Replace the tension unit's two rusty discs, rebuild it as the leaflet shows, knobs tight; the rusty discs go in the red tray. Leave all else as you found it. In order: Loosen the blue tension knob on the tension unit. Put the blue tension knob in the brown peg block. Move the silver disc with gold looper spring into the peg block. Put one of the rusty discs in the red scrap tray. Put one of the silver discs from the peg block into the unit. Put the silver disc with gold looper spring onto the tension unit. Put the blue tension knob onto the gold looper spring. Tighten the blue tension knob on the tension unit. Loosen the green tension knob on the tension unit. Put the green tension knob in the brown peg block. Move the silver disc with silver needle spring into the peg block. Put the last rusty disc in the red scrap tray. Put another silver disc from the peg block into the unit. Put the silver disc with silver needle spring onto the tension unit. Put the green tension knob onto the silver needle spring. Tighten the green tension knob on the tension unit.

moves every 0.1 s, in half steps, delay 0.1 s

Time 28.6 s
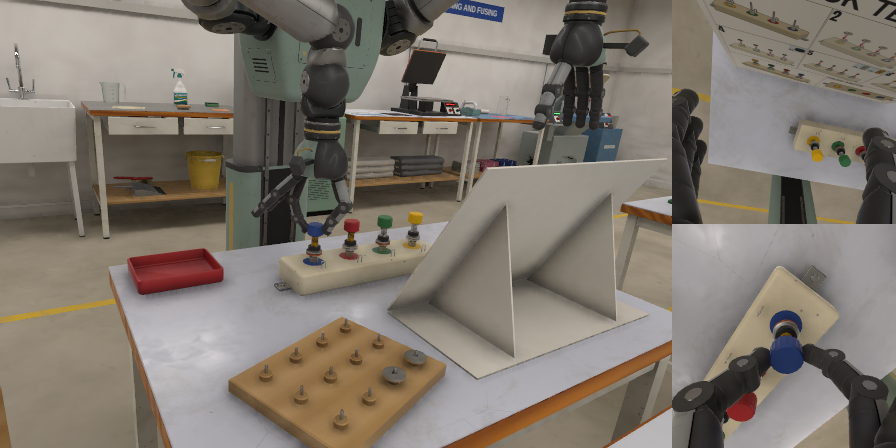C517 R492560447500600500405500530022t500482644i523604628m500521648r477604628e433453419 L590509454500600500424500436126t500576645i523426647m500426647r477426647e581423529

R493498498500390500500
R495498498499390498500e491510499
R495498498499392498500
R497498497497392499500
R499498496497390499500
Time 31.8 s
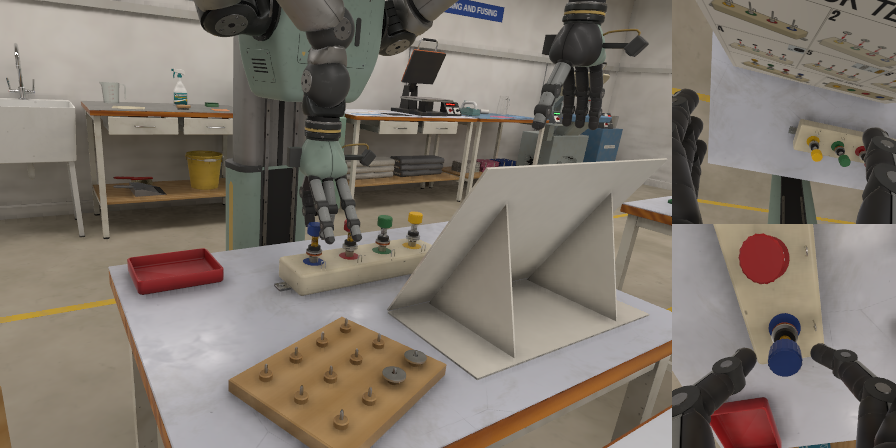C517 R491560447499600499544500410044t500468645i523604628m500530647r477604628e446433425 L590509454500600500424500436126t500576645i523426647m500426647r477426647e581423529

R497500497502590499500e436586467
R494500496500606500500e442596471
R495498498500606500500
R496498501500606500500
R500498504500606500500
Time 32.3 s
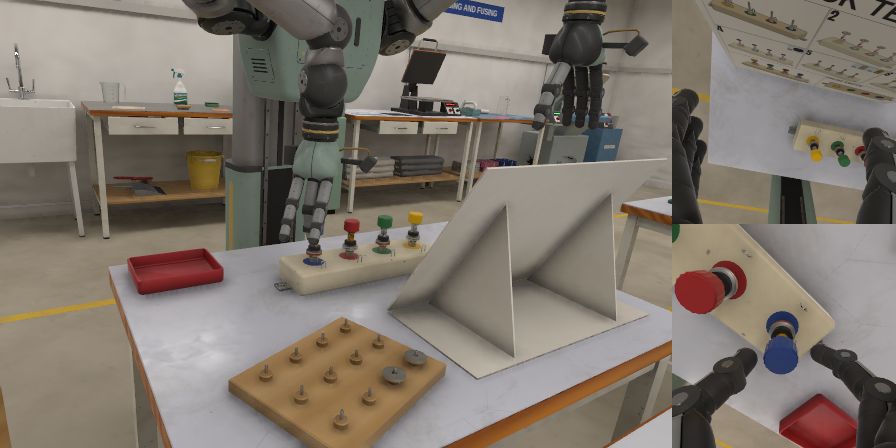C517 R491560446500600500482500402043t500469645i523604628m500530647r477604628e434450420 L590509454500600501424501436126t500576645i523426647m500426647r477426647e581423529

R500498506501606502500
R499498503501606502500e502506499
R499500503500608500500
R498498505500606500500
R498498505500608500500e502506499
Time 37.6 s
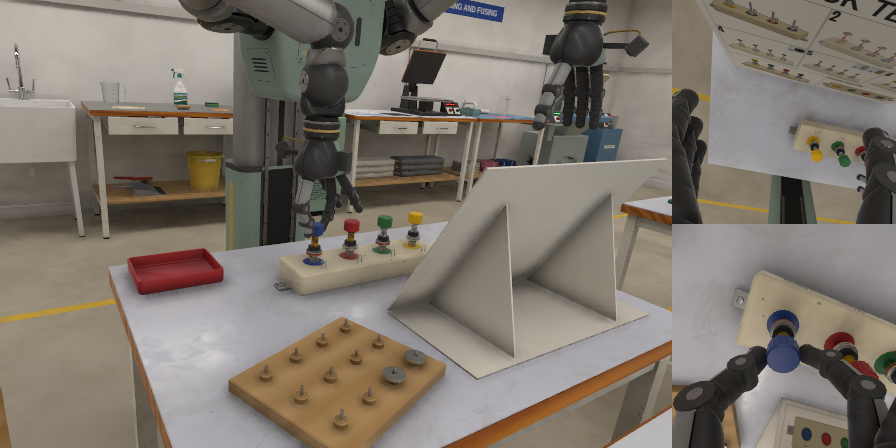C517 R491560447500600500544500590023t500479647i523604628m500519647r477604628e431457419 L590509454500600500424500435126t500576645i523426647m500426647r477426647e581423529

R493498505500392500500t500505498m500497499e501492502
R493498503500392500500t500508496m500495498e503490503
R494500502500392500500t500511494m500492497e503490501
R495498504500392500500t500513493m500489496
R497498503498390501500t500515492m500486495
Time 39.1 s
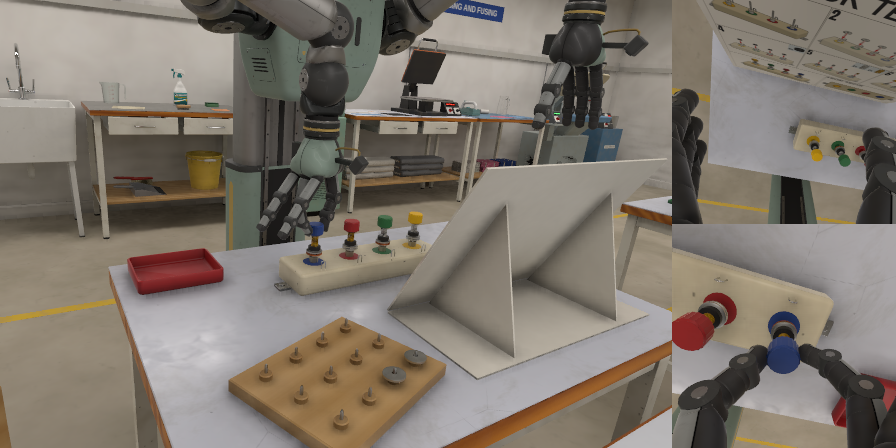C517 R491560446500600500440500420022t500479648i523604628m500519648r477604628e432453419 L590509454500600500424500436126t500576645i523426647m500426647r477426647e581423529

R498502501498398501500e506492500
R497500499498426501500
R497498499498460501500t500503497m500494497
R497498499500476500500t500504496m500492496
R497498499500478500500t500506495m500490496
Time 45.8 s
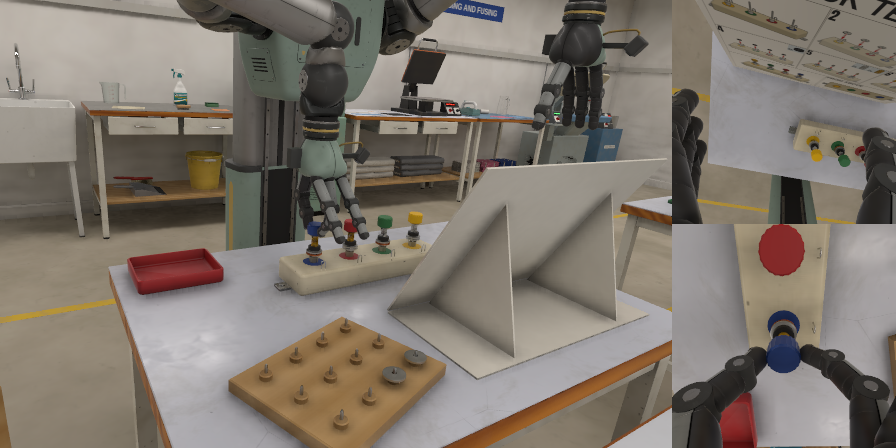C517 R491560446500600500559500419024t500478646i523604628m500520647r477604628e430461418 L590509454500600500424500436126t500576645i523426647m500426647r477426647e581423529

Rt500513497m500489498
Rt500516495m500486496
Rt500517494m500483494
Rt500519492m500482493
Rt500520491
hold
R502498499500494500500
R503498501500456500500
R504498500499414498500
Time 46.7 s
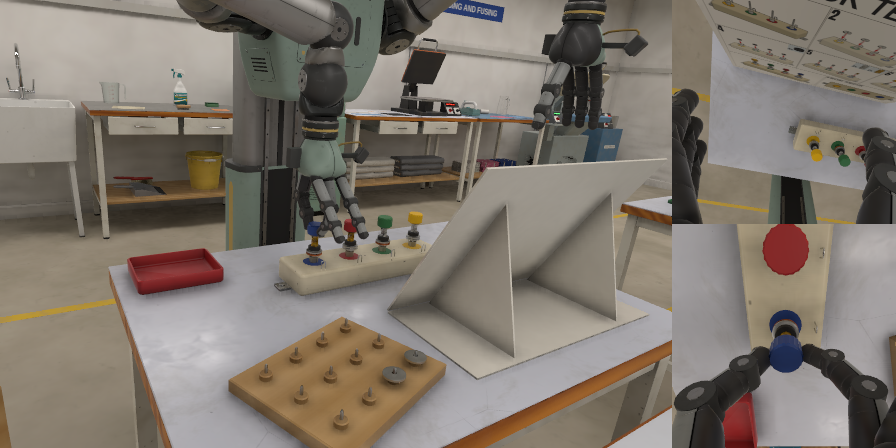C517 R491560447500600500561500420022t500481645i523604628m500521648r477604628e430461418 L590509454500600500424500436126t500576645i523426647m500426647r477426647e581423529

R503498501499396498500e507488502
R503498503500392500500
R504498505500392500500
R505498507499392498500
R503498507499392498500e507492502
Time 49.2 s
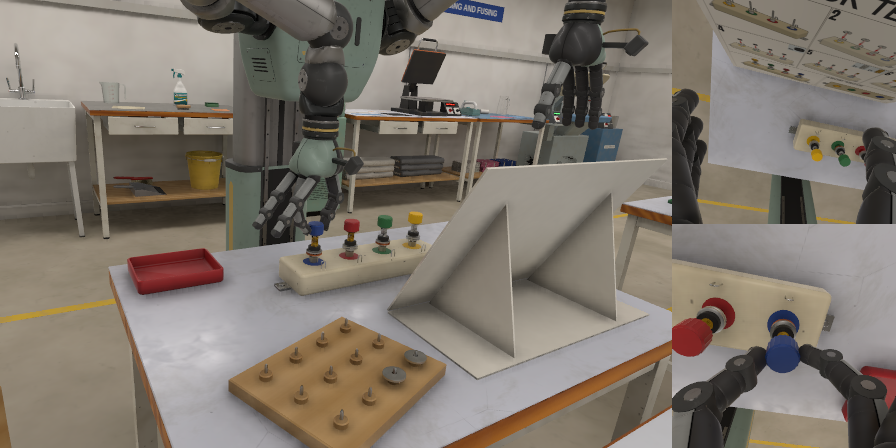C517 R491560446500600500440500420023t500478646i523604628m500518647r477604628e432454419 L590509454500600500424500436126t500576645i523426647m500426647r477426647e581423529

R501500502500396500500t500517494m500484494e504490500
R501500502499426498500
R499500503497456499500
R500498500498468501500t500505499m500497499
R501500502500470500500t500507498m500495498e509492501
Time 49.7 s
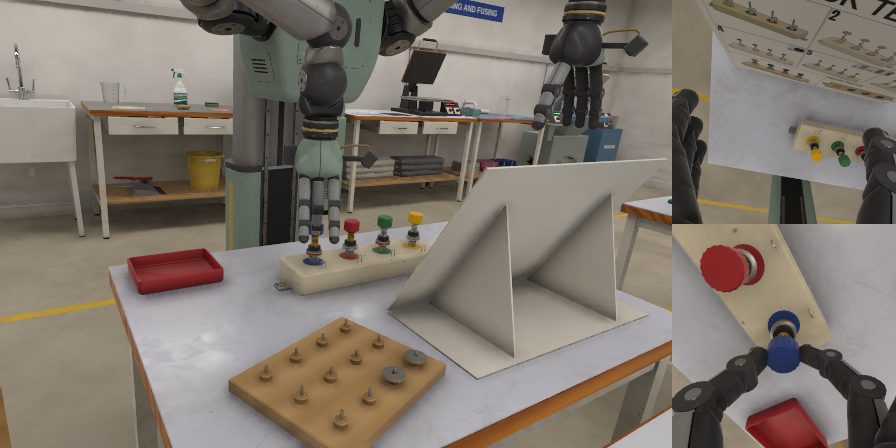C517 R491560446500600500514500401022t500479646i523604628m500519647r477604628e433452419 L590509454500600500424500436126t500576645i523426647m500426647r477426647e581423529

R501500502500472500500t500510498m500493498e514480503
R503500503500472500500t500513496m500490496e531452509
R505500509500474500500t500516495m500487496e567404528
R504498505498482501500t500517494m500484495e571400534
R503498501
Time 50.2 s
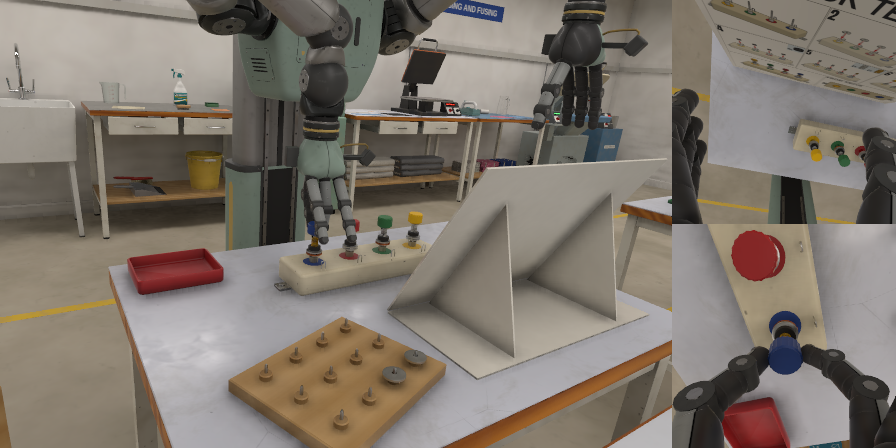C517 R491560447500600500540500408022t500481645i523604628m500521647r477604628e440440422 L589509454500600501424501436126t500576645i523426647m500426647r477426647e581423529

hold
hold
Rt500497500m500498500
Rt500481499m500511500
Rm500512500
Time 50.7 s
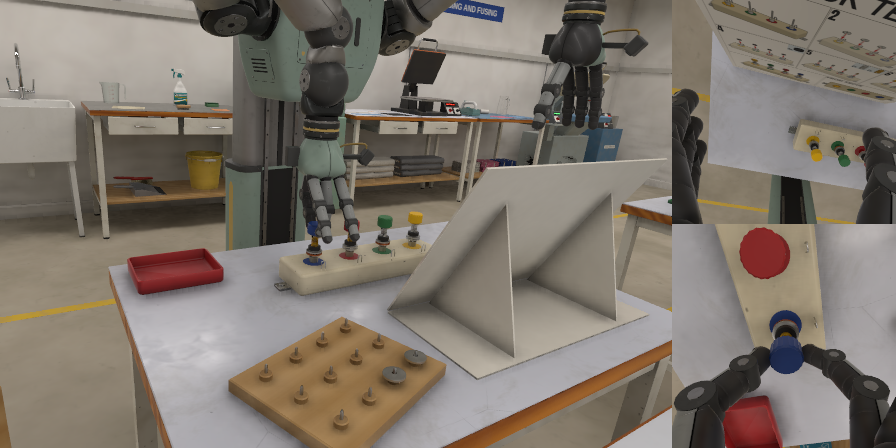C517 R491560447499600499543500410023t500481645i523604628m500521648r477604628e445434425 L590509454500600500424500436126t500576645i523426647m500426647r477426647e581423529

Rt500482498m500512500
Rt500494499m500503499
Rt500502500m500498499
Rt500506501
hold
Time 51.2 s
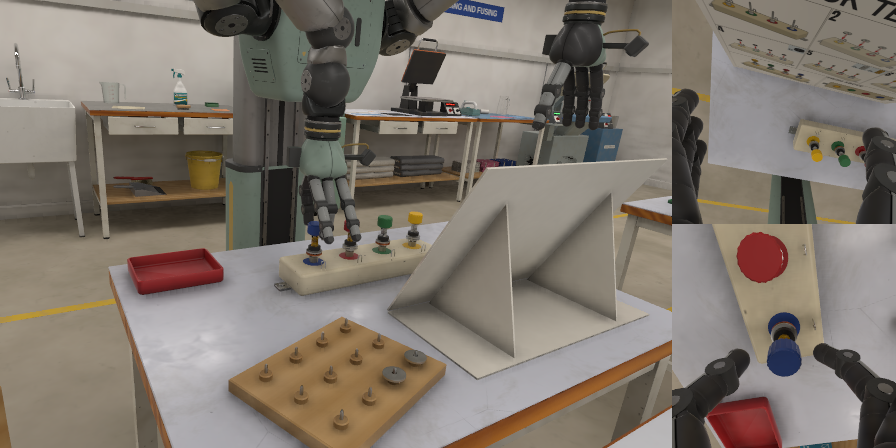C517 R491560447499600499543500410051t500463644i523604628m500531647r477604628e445434425 L590509454500600500424500436126t500576645i523426647m500426647r477426647e581423529

hold
Rt500502500
hold
hold
R499498503500544500500e472534483
R498498501500590500500e445576470
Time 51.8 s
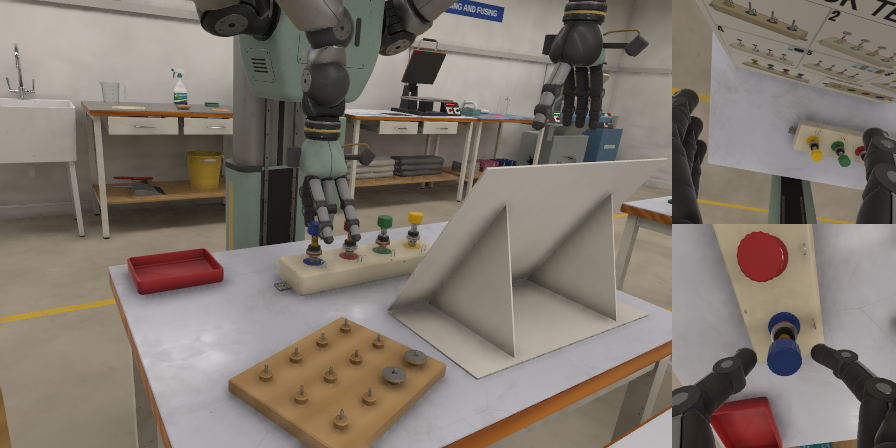C517 R491560447499600500543500410044t500468645i523604628m500530647r477604628e445434425 L590509454500600500424500436126t500576645i523426647m500426647r477426647e581423529

R496498500500606500500e443596471
R496498500500606500500e459572482
R496500501500606500500
R500498504498606501500
R500498504498606501500
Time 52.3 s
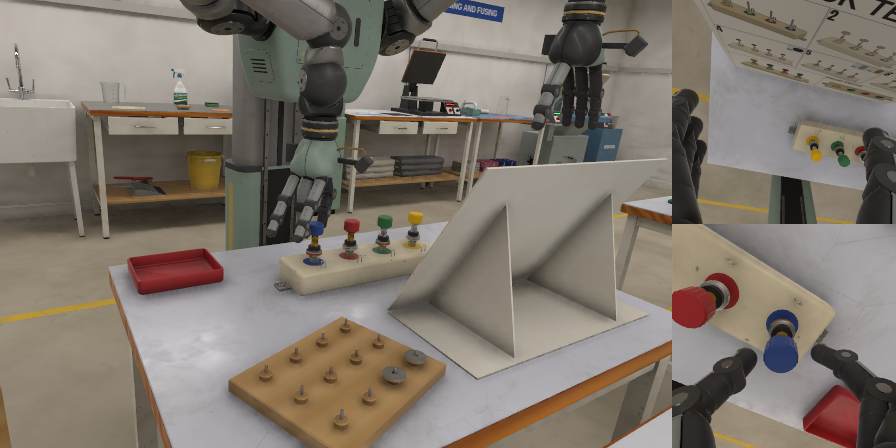C517 R490560446500600500453500412044t500468645i523604628m500530647r477604628e433452419 L589509454500600501424501436126t500576645i523426647m500426647r477426647e581423529

R500498504500606500500e502506499
R500498504500606500500
R499498503500606500500
R499500503500606500500e495508498
R500500504500606500500
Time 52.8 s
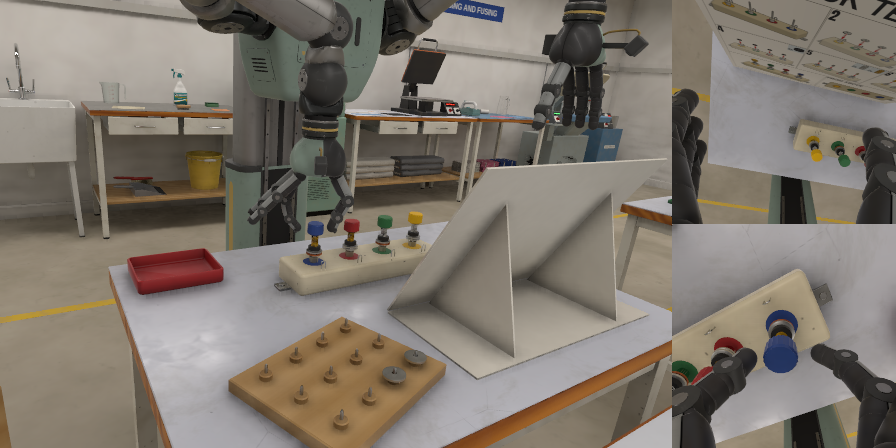C517 R490560447500600500400500493044t500468645i523604628m500530647r477604628e432454419 L590509454500600500424500436126t500576645i523426647m500426647r477426647e581423529

R500498506500604500500
R500498506500604500500e499504498
R500498504500604500500
R501498504500606500500
R501498504500608500500e506504500
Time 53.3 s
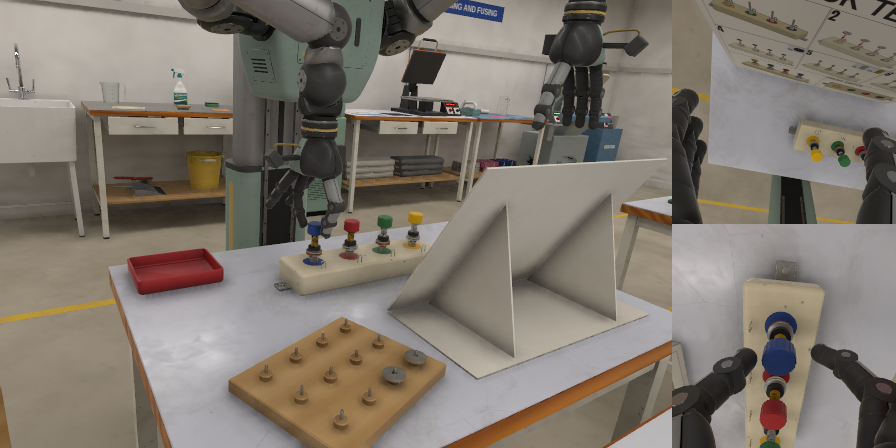C517 R490560447500600500440500580044t500468645i523604628m500530647r477604628e431456419 L590509454500600500424500436126t500576645i523426647m500426647r477426647e581423529

R501498504500606500500e509492501
R501498504500606500500
R501498504500606500500e506504500
R501498502500604500500
R503498501500608500500
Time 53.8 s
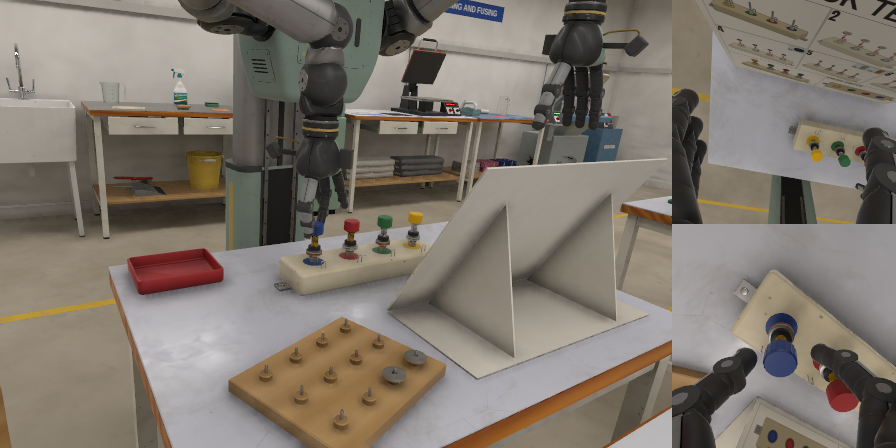C517 R491560448500600499536501593044t500468645i523604628m500530647r477604628e432456419 L590509454500600500424500436126t500576645i523426647m500426647r477426647e581423529

R501500502500606500500e499506498
R501498502500606500500
R501498502500606500500
R501498502500606500500e499506498
R500498500500606500500
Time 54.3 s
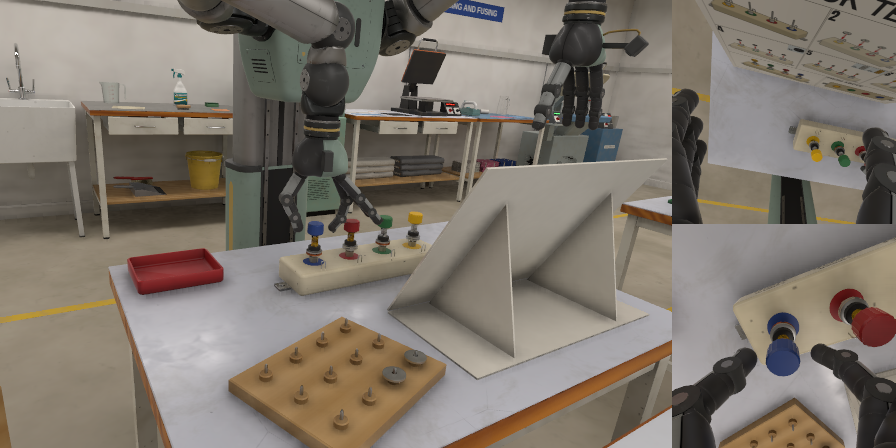C517 R491560447500600499598501519044t500468645i523604628m500530647r477604628e432459418 L590509454500600500424500436126t500576645i523426647m500426647r477426647e581423529

R500498500500598500500
R501498502500560500500
R501498502500522500500e502496499
hold
hold
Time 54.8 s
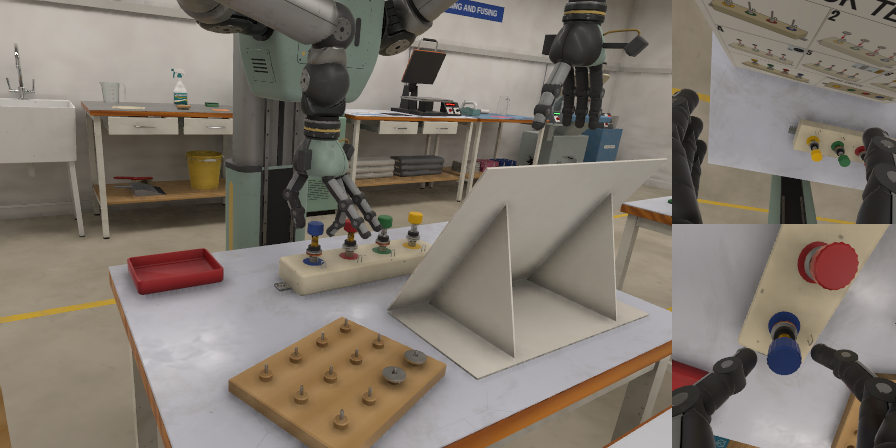C517 R491560447499600500588500453044t500468645i523604628m500530647r477604628e431460418 L590509454500600500424500436126t500576645i523426647m500426647r477426647e581423529

hold
hold
Rt500512500m500488500
hold
hold
hold
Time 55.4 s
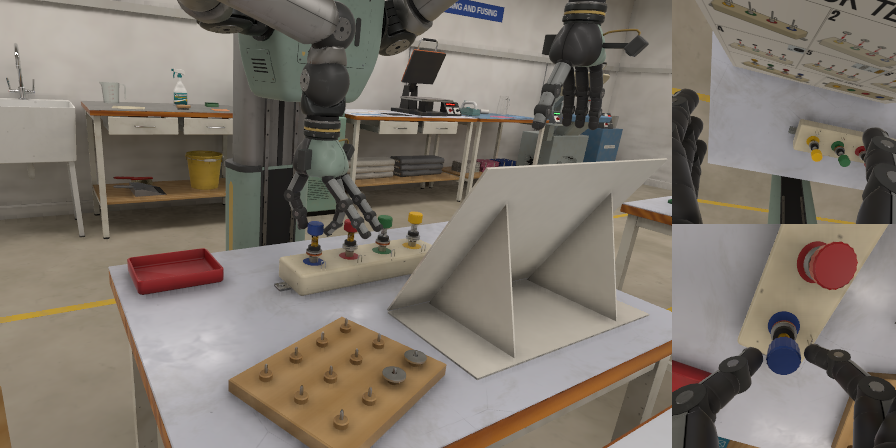C517 R491560447499600500588500453034t500473645i523604628m500524647r477604628e431459418 L590509454500600500424500436126t500576645i523426647m500426647r477426647e581423529

Rt500505499m500495499
Rt500507499m500493498
Rt500509498m500490497
Rt500511498m500488497
Rt500511497m500486496
Rt500512496m500485495
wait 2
R501500504500458500500
R501498504500418500500
R500498504499402498500e505492502
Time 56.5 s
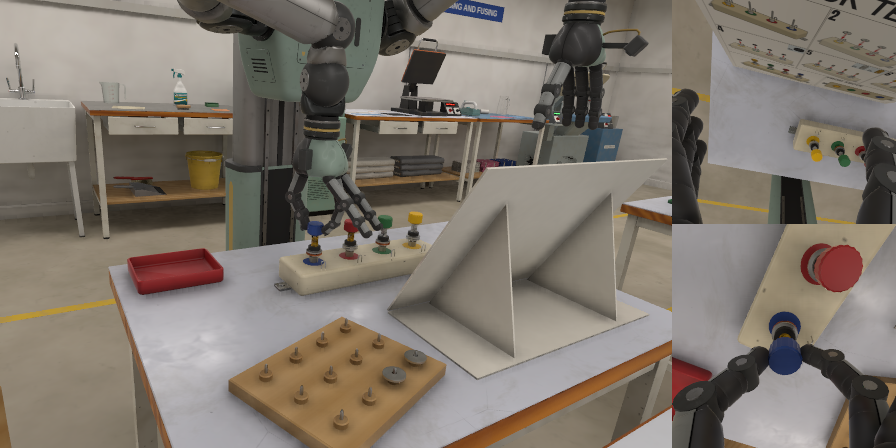C517 R491560447499600500593501464023t500480646i523604628m500520647r477604628e431459418 L590509454500600500424500436126t500576645i523426647m500426647r477426647e581423529

R500498504499400498500
R500498506500400500500
R500498506500400500500
R500498506500400500500e511492502
R500498506500402500500
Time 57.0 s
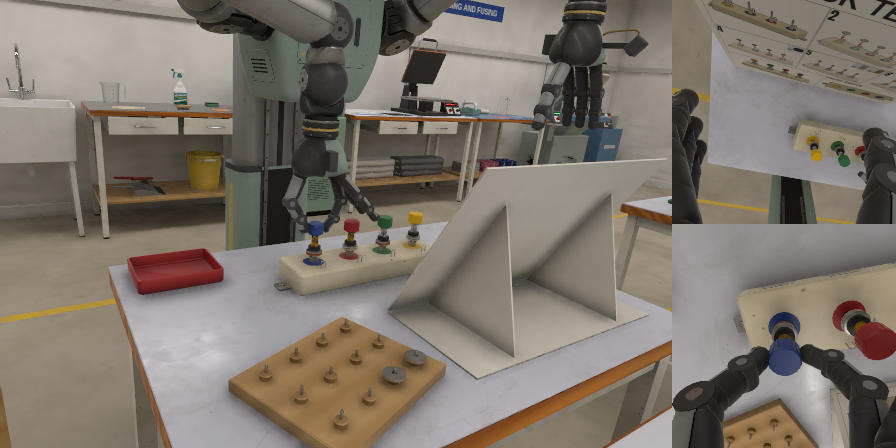C517 R491560447500600500585500553023t500480646i523604628m500520647r477604628e431458419 L590509454500600501424501436126t500576645i523426647m500426647r477426647e581423529

R499498509500402500500
R498498507500402500500
R498498507500400500500t500502499m500498499e507490502
R498498507500400500500t500503498m500497499
R496498506500400500500t500504497m500496498
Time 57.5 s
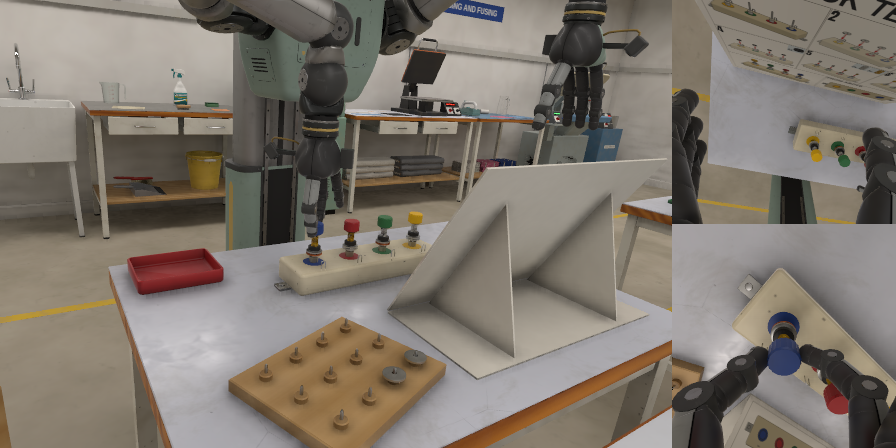C517 R491560447500600500518500598023t500479646i523604628m500519647r477604628e432456419 L590509454500600501424500436126t500576645i523426647m500426647r477426647e581423529

R496498506500408500500t500507497m500494498
R498496505500444500500t500510496m500493497
R498494505500480500500t500513496m500492498
R498490505
R498488505
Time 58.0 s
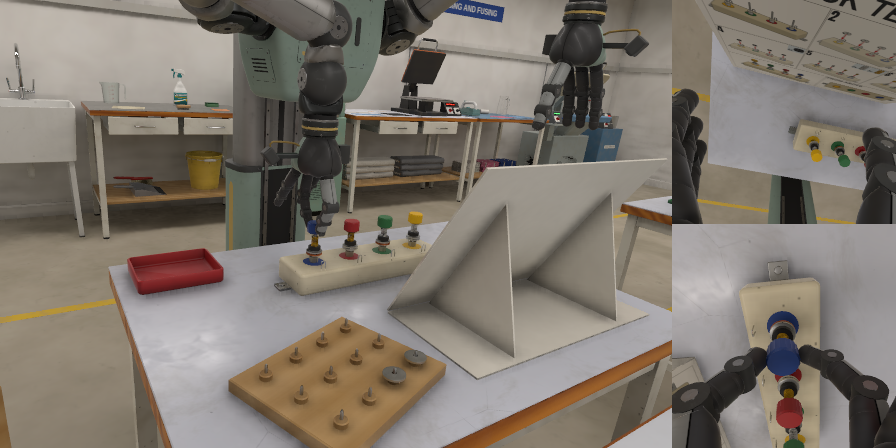C517 R491559447500600500448500585023t500478645i523604628m500519647r477604628e431455419 L590509454500600501424500436126t500576645i523426647m500426647r477426647e581423529

Rt500502501m500497499e505490502
Rm500493498
Rt500501502m500489497
Rm500487495
R501496502500498500500t500505500m500486495
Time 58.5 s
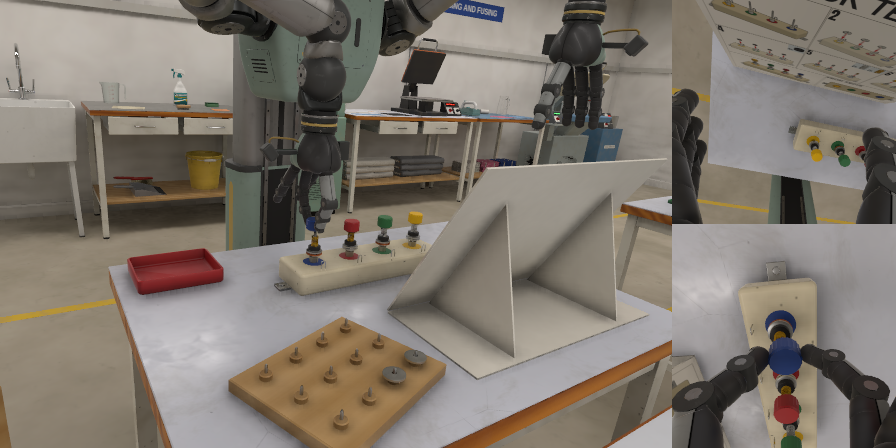C517 R490558447500600500448500585024t500478646i523604628m500520647r477604628e431453419 L590509454500600500424500436126t500576645i523426647m500426647r477426647e581423529

R499486503500492500500t500508497m500486495
R501478502498484501500
R503478497498474501500
R505482490500464500500t500504498m500501501
R505488485500462500500t500507496
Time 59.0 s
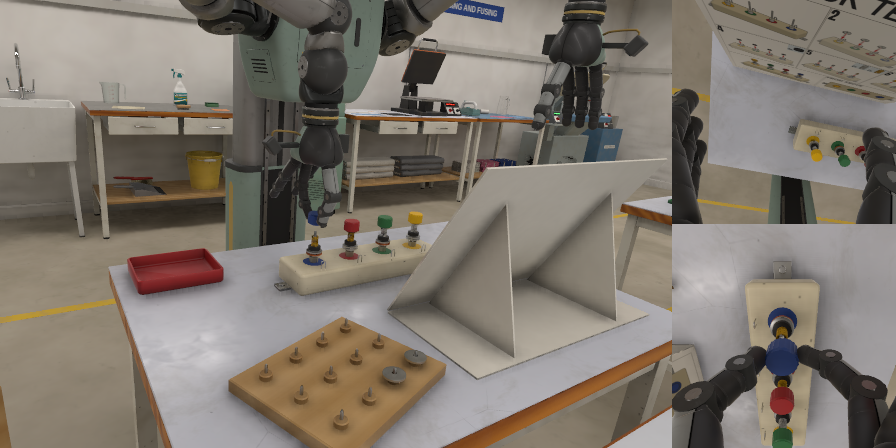C517 R491555447500600499438501578023t500477647i523604628m500517646r477604628e431451420 L590509454500600500424500436126t500576645i523426647m500426647r477426647e581423529

R506492483500464500500t500509495
R507496480500464500500t500510494m500497499
R505500481500464500500m500492497
R506502483498462501500t500506498m500487495
R506502483498462501500e511494500
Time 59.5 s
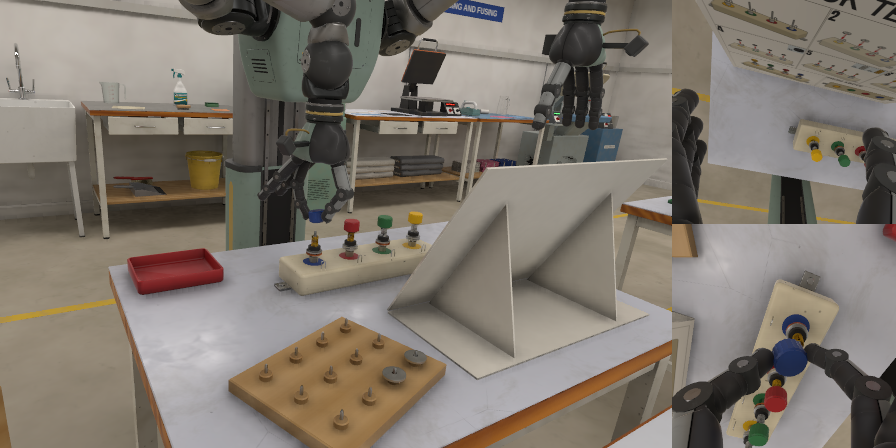C517 R492553441500600500414500551023t500484642i523604628m500524648r477604628e429451420 L590509454500600500424500436126t500576645i523426647m500426647r477426647e581423529

R507502480500464500500e509492501
R507502480500464500500
R506504483499464498500
R506504483499462498500
R506504483498462501500
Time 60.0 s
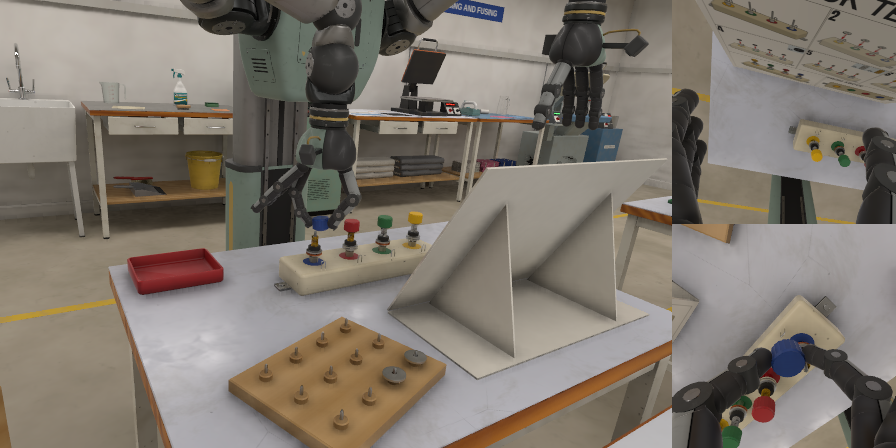C517 R494554435500600500402500518023t500482643i523604628m500522647r477604628e430450420 L590509454500600500424500436126t500576645i523426647m500426647r477426647e581423529

R506504483498464501500
R506504483500464500500
R505504481500462500500
R506504483500462500500
R508504482499464498500
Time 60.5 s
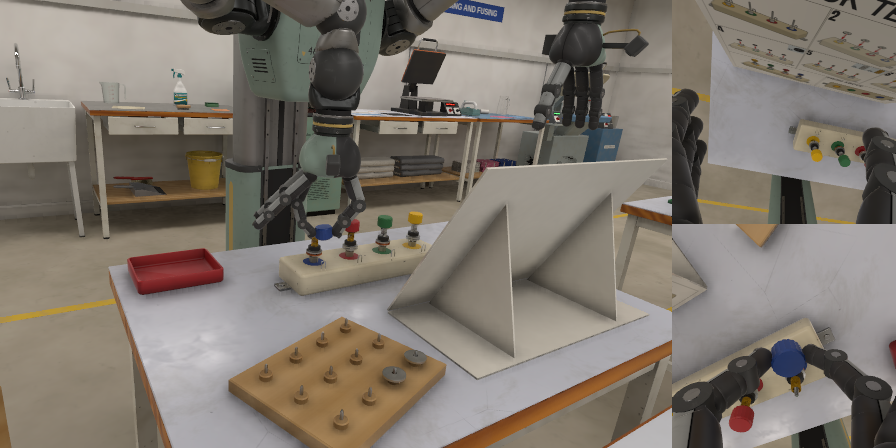C517 R496556429500600500402500482023t500482643i523604628m500522647r477604628e431450420 L590509454500600500424500436126t500576645i523426647m500426647r477426647e581423529

R508504482497464499500e515496501
R506504483498464501500e510502498
R506502483500464500500e503514497
R505504481500462500500e507516497
R505504481498462501500e514506499
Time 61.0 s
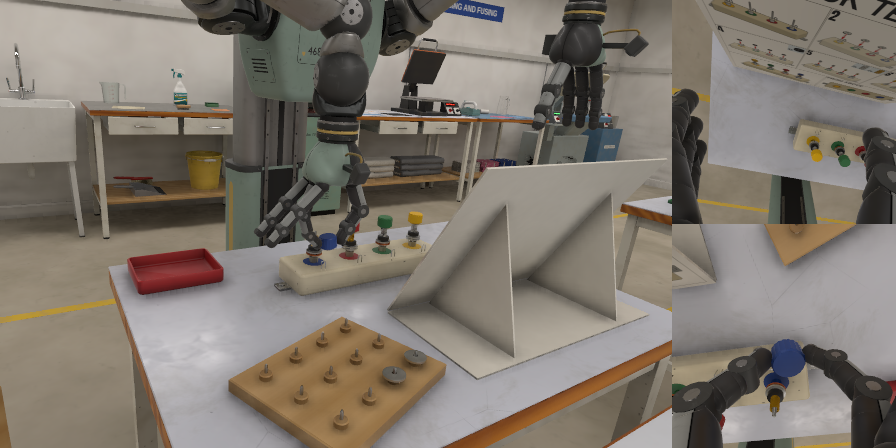C517 R498558424500600500412500452023t500482643i523604628m500522647r477604628e433451419 L590509454500600500424500436126t500576645i523426647m500426647r477426647e581423529

R506504483500462500500e513500499
R506504483500462500500
R508502482497464499500
R507502480497464499500
R505504481500464500500
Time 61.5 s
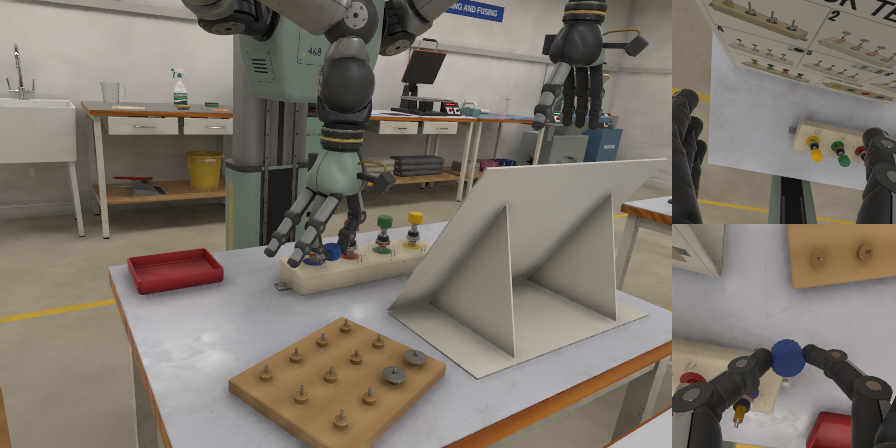C517 R499559418500600500437500422023t500482643i523604628m500522647r477604628e435452419 L590509454500600500424500436126t500576645i523426647m500426647r477426647e581423529

R506504483500462500500
R506504483500462500500
R506504483500464500500
R506504483498464501500
R506504483498462501500
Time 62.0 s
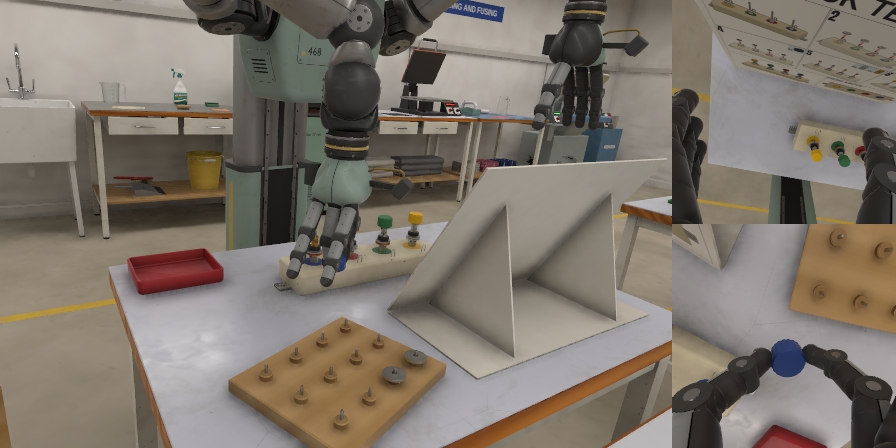C517 R501561412500600500468500405023t500482643i523604628m500522647r477604628e437451419 L590509454500600500424500436126t500576645i523426647m500426647r477426647e581423529

R506504483500464500500e524494501
R507504484499468498500e530478505
R508504488499472498500e551446516
R506502493498480501500e557446519
R504496499498490501500e535470512
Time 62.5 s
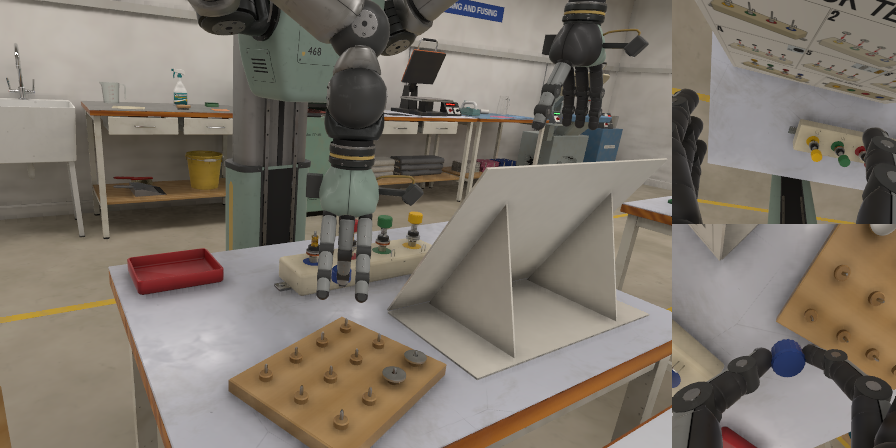C517 R503563407500600500500500400023t500482643i523604628m500522647r477604628e445445421 L590509454500600501424501436126t500576645i523426647m500426647r477426647e581423529

hold
hold
hold
R499498503
hold
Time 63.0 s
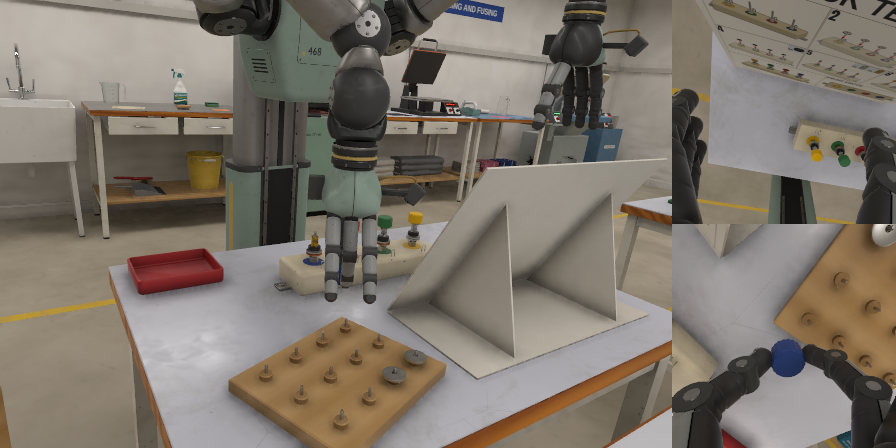C517 R503563406500600499505499400023t500482643i523604628m500522647r477604628e448441423 L590509454500600500424500436126t500576645i523426647m500426647r477426647e581423529

hold
R502496499500516500500e493522492
R502494493500532500500e480538486
R500500489500538500500e480544486
R501506487500538500500e487548488
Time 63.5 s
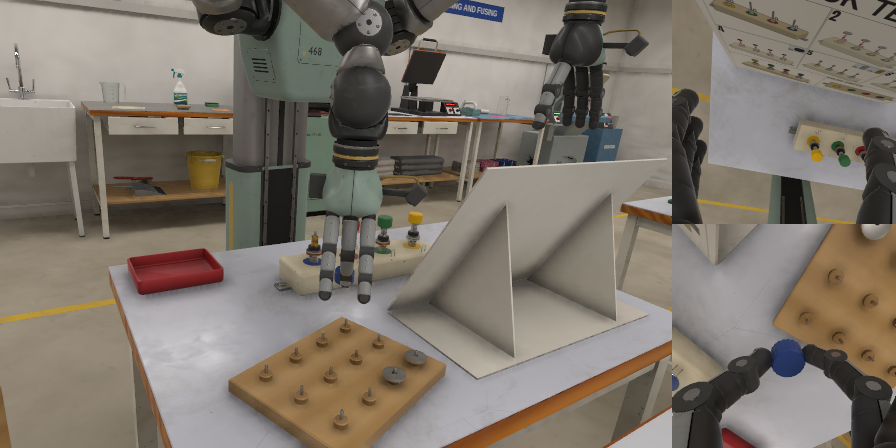C517 R504563405500600500493499400023t500482643i523604628m500522647r477604628e445445421 L590509454500600500424500436126t500576645i523426647m500426647r477426647e581423529

R502510489500538500500
R503510490500538500500
R503510492500538500500
R503512492500538500500
R502514493500538500500
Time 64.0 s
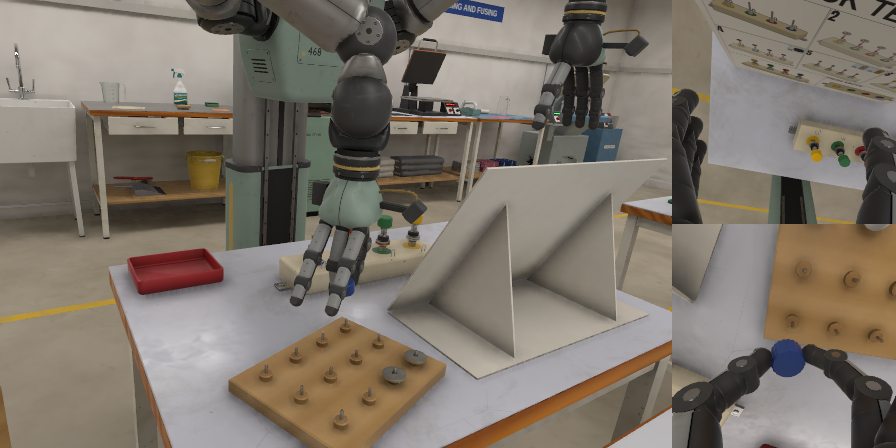C517 R504566402500600500458500409023t500482643i523604628m500522647r477604628e444453419 L590509454500600500424500436126t500576645i523426647m500426647r477426647e581423529

R502514493500538500500e505528496
R500514496500538500500e500534496
R501514497500534500500e503532497
R500506500497520499500
hold
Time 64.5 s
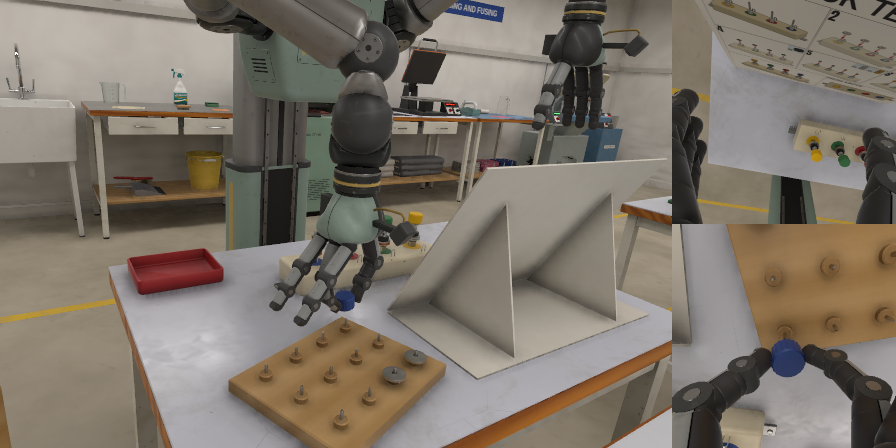C517 R505570400500600500431500428023t500482643i523604628m500522647r477604628e443460418 L590509454500600500424500436126t500576645i523426647m500426647r477426647e581423529

R500498504500500500500
hold
hold
R504506499
R507516495
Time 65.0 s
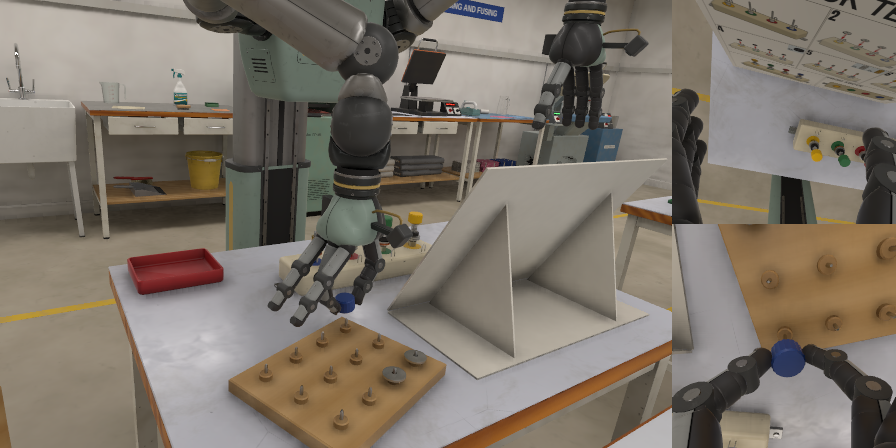C517 R505571399500600500427500432023t500482643i523604628m500522647r477604628e443461418 L590509454500600500424500436126t500576645i523426647m500426647r477426647e581423529

R504518499
R501514502
R501510504
R500510504
hold
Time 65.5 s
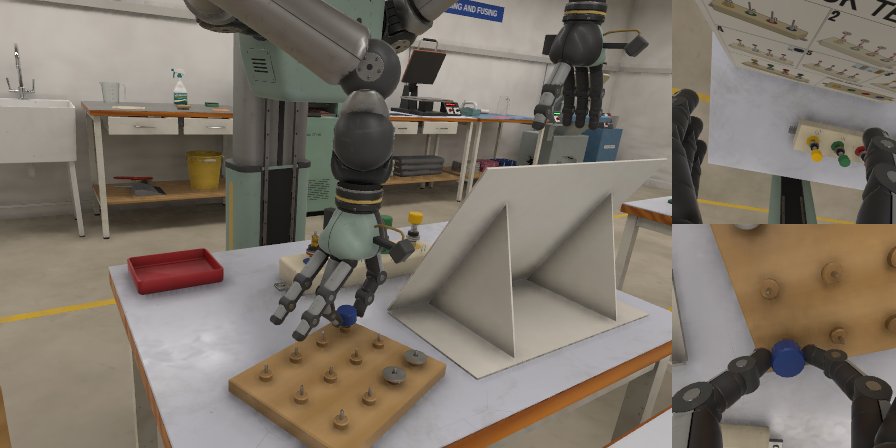C517 R506575399500600500427500432023t500482643i523604628m500522647r477604628e445463418 L590509454500600501424500436126t500576645i523426647m500426647r477426647e581423529

hold
hold
R501498502t500485500m500511500
Rt500481500m500512500
Rt500481499m500512500
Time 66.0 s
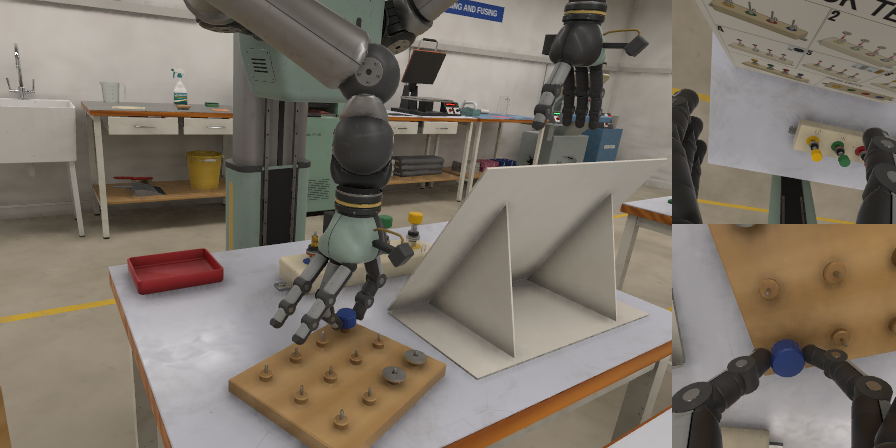C517 R506576399500600500427500432025t500480643i523604628m500523647r477604628e445464418 L590509454500600500424500436126t500576645i523426647m500426647r477426647e581423529

Rt500491500m500505500
Rt500501501m500499500
Rm500497500
Rt500504501m500497500
Rt500503501
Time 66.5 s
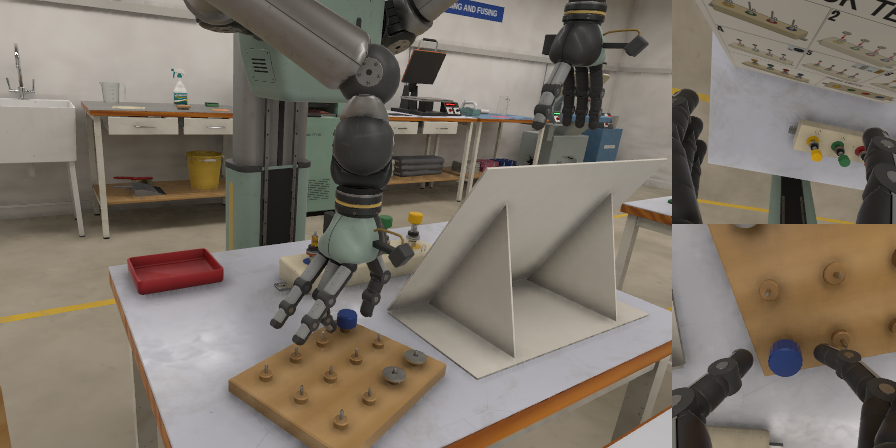C517 R506576399500600500427500432048t500466644i523604628m500532647r477604628e445464418 L590509454500600500424500436126t500576645i523426647m500426647r477426647e581423529

hold
hold
hold
R499478503
R499462503500502500500
R498460507500514500500
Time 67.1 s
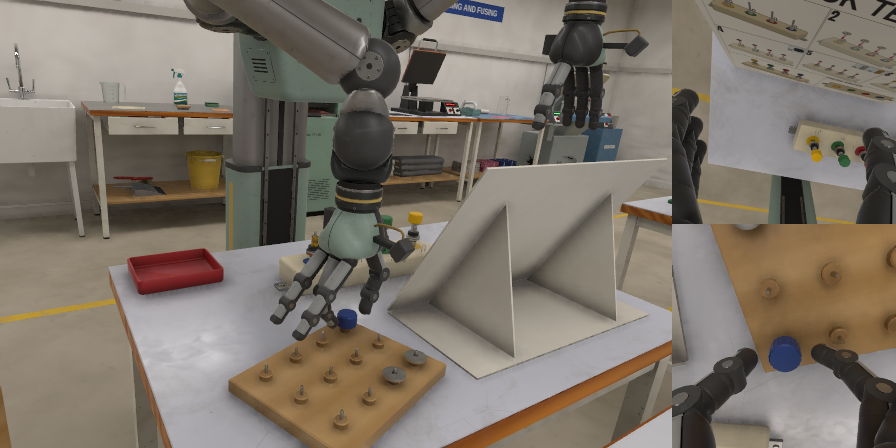C517 R506574399500600500427500432044t500469645i523604628m500530647r477604628e445463418 L590509454500600501424500436126t500576645i523426647m500426647r477426647e581423529

R497466510500526500500
R497470514500534500500
R495476519500536500500
R494480524501538502500
R493482526501538502500
